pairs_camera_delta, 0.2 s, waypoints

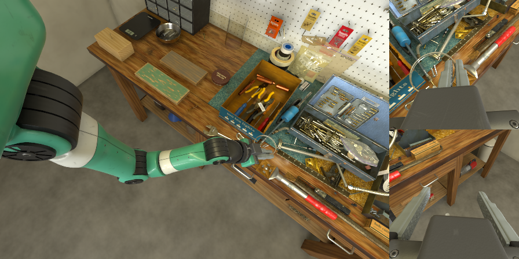R 348 465 433, 84 18 51, 7 90 -43, 80. L 257 86 642, 81 12 57, 16 89 -42, 5. Base. Camera 781, 0 -43 -90

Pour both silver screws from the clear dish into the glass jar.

R: position x=+0 y=+0 z=-1 | L: position x=+0 y=+0 z=+0 grip=+1 | base forward=+3 left=+5 turn_left=+0.4
